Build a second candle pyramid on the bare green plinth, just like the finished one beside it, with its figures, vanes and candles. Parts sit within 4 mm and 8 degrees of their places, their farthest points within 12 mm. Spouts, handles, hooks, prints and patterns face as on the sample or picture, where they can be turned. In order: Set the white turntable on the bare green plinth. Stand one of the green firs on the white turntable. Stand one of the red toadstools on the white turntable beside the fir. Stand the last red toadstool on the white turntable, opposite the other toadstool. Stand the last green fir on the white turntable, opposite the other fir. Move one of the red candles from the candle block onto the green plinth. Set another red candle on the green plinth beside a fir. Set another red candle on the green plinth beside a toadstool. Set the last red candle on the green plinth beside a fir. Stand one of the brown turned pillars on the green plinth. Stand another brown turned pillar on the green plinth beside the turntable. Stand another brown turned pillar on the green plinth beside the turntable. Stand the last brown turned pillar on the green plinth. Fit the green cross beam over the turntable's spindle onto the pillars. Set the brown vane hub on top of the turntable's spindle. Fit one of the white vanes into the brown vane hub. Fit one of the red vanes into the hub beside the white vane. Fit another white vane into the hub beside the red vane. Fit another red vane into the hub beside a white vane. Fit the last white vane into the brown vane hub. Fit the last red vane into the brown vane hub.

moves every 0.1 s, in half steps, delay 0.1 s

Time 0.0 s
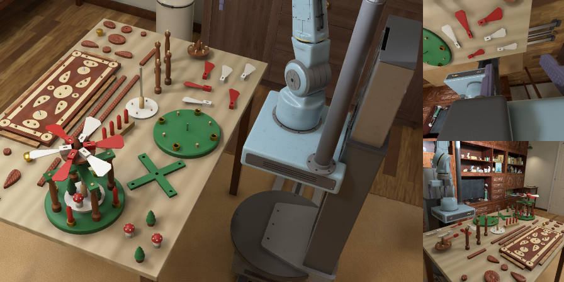C544 R527723647501600500536500593072e574633593

hold
R500504500
R500514500e500514500
R500526500e501530498
R500540500e501540498
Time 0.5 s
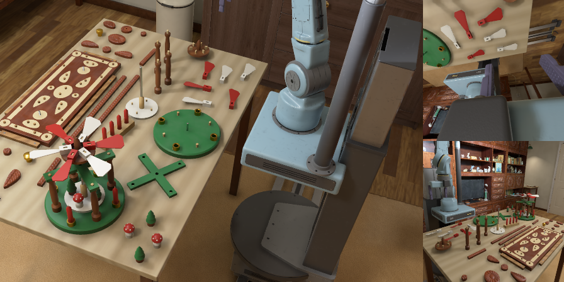C544 R527726647501600500536500593072e574634593

R500548500e499542502
R500550500e499542504
R500546500e499542502
R500542500e500542500
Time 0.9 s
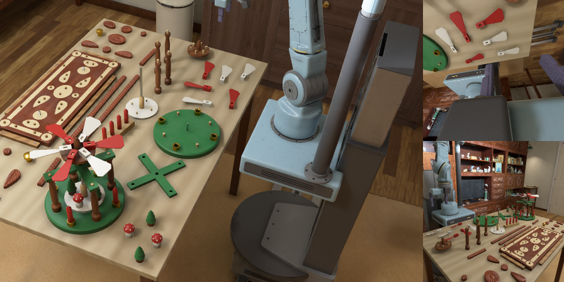C544 R527736647501600500536500593072e574644594

R500538500e501540498
R500542500e500540500
R500542500e500542500
R500542500e500542500
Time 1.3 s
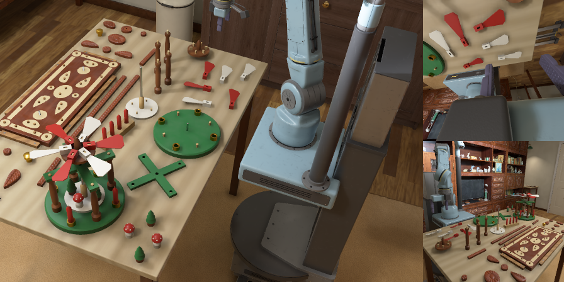C544 R527745647501600500536500593072e573653594

R500540500e500542500
R500540500e500540500
R500538500e500540500
R500534500e501538496
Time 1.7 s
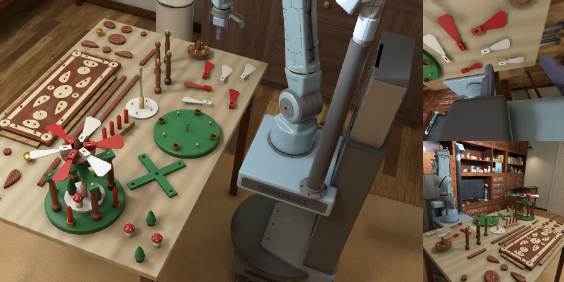C544 R527754647501600500536500593072e573662594

R500524500e504536495
hold
hold
hold
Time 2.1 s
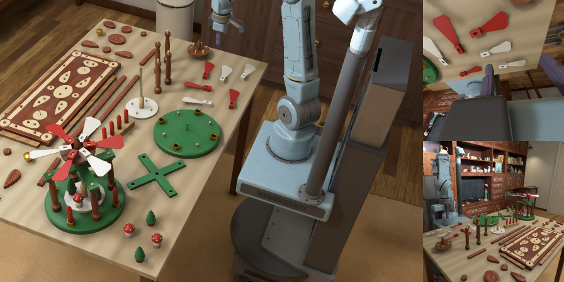C544 R527758647501600500536500593072e574669593

hold
hold
R490500492
R477498481500500500460
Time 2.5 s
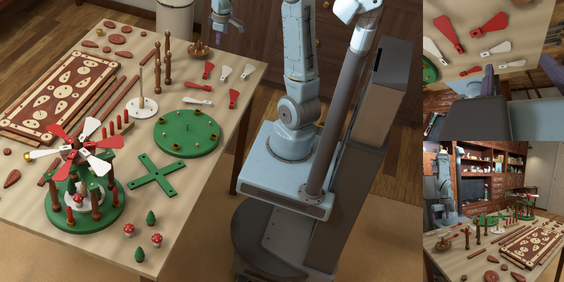C544 R526758647501600500536500593072e574668593

R457496461500500500460
R439494445500500500460
R421490430500500500463
R412486420
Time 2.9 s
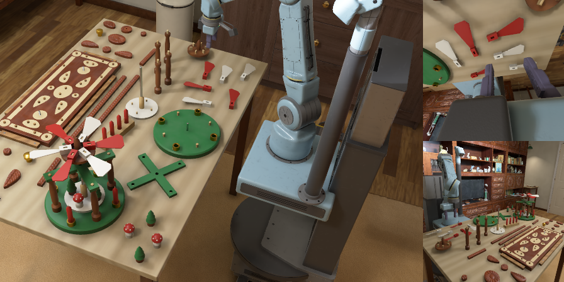C544 R516757637501600500536500593041e572668591

R408478415
R410472415
R411468418
R409466417
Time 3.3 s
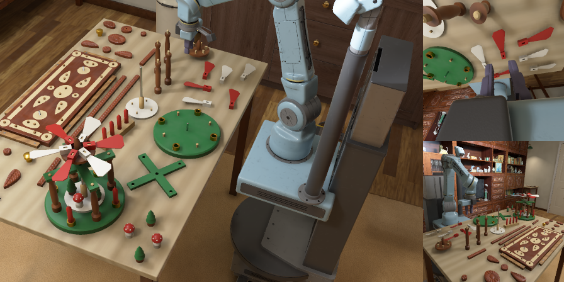C544 R496752619501600500536499593024e565669588

R411466418
R413466419
R413468419
R414474421
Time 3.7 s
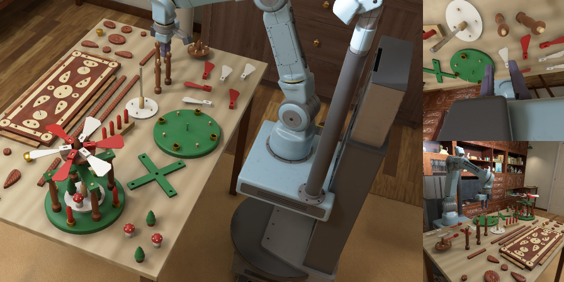C544 R476744601501600501536499593024e555672586

R429486433
R445496447
R464502465
R480508480
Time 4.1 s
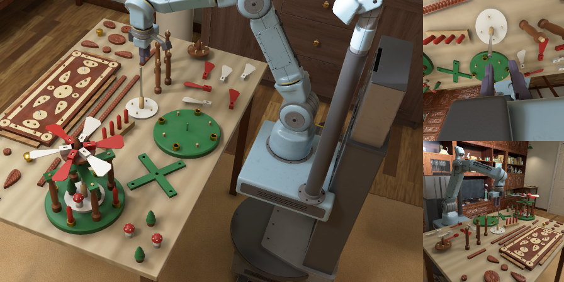C544 R462741587501600501536499593024e543677583

R492508493
hold
hold
hold
R501518503
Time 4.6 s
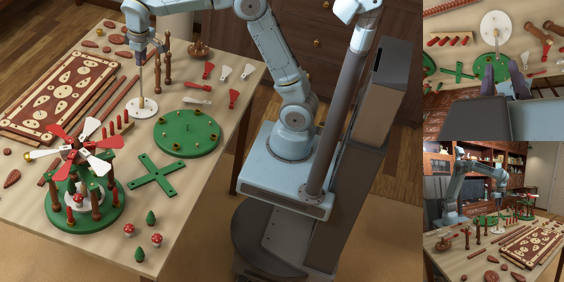C544 R460742586500600500536499593024e540679583

R500536504
R500544504
R499544502
R500542500
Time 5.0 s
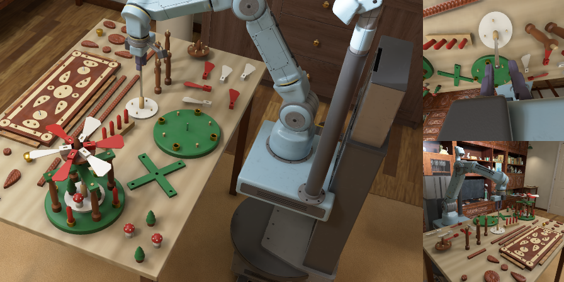C544 R460749586500600500536500593024e539679584

R500538500
R501526503
R502518505
hold
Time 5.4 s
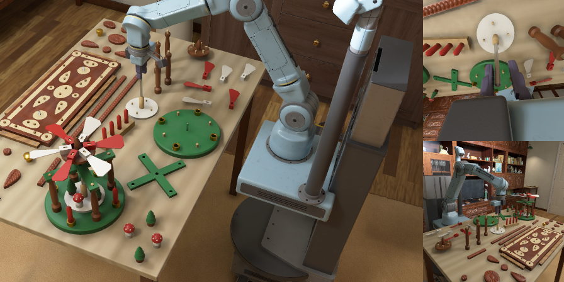C544 R460757587500600500536500593024e538681584

R502502501
hold
R500500500502500501476
hold
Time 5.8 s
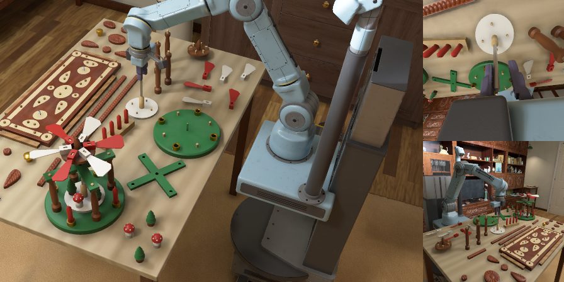C544 R461758587500600500536499593024e538681585

hold
hold
hold
hold
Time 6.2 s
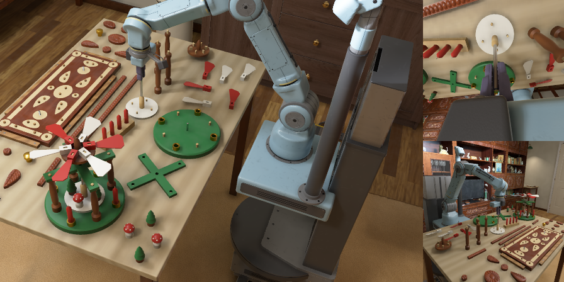C544 R461758587500600501536499593007e538681584

hold
hold
R500488500
R503474497
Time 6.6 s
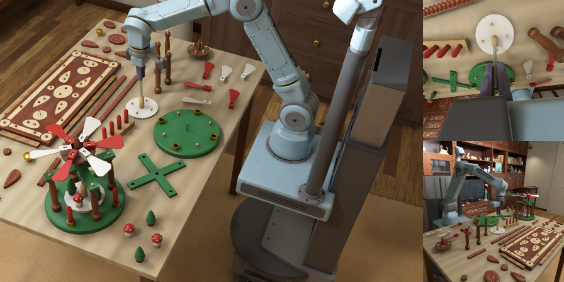C544 R461758587500600501536499593006e538681584

R516454487
R532440476
R556436459
R574442444
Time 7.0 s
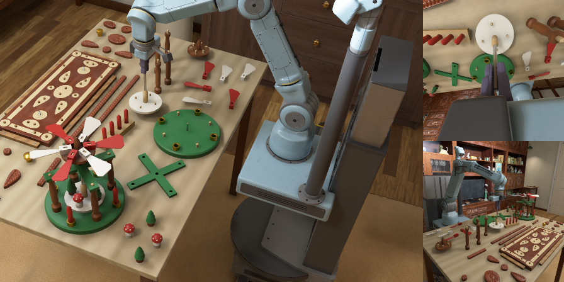C544 R466747583500600501536499593006e543677582

R586460436
R591474434498500499500
R592486432
R588494435
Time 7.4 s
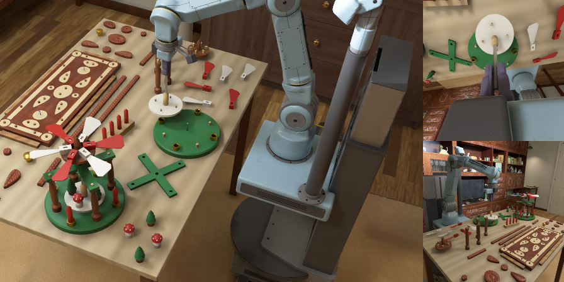C544 R485739569500600501536500593006e561668574

R575504442
R557510457
R535514475
R518514487
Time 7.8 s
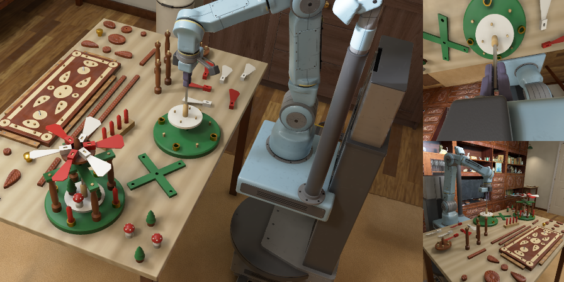C544 R500740558500600501536500593006e576665568

R506510496
hold
hold
hold
R498502499
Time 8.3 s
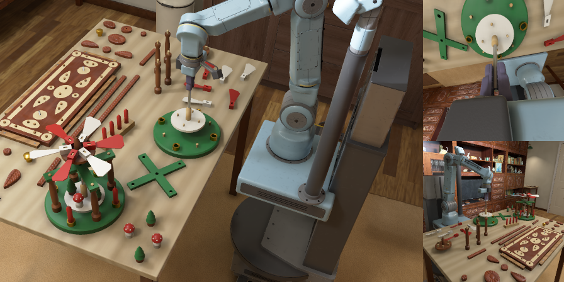C544 R501742557500600500536500593006e577665568

R498506499
R497510501
R499512502
R500512500
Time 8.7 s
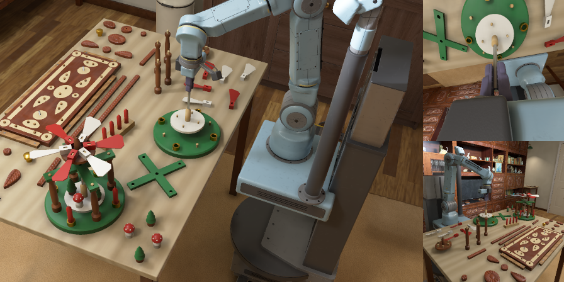C544 R501744557500600500536500593006e577665568

R500510500
R500510500
R500510500
R500510500
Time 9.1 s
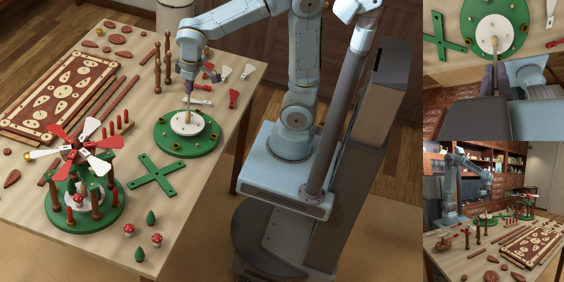C544 R501746557500600501536500593006e576665568

R500510500
R500512500
R500512500
R500510500
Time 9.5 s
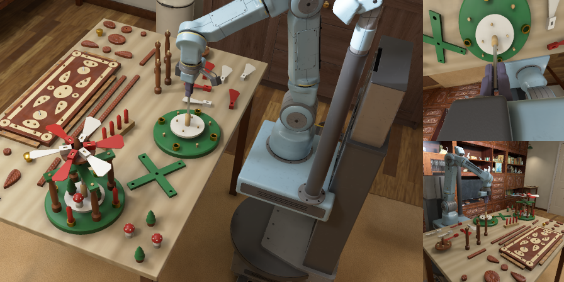C544 R501749557500600500536500593006e575665568

R500510500
R500510500
R500510500
R500510500
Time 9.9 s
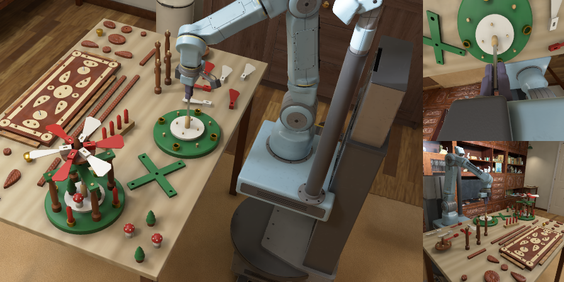C544 R501751557500600500536500593006e574665568

R500508500
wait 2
R498502499
R498500499500500500510
R498500499499500502509
